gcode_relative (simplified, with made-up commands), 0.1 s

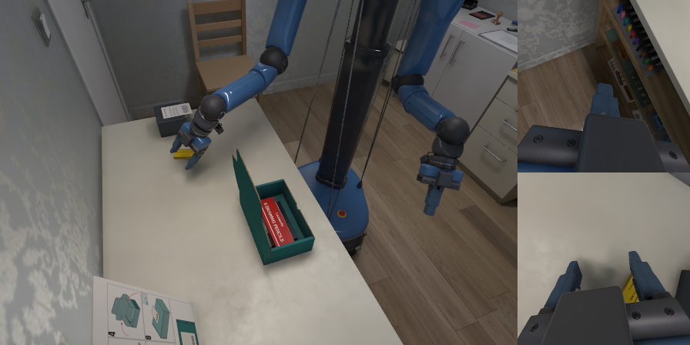R 638 -347 93, 37 -40 -84, -19 -92 35, 69. L 459 402 129, 59 16 -79, 28 -96 1, 0. Base. Camera 1147 255 825, -59 -35 -73, -52 85 1

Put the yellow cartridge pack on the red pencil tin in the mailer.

T2 G91 G1 X0.0 Y0.0 Z0.0 A0.0 B0.0 C0.0 S0.1
M100 (base) 2.9 12.5 -1.0
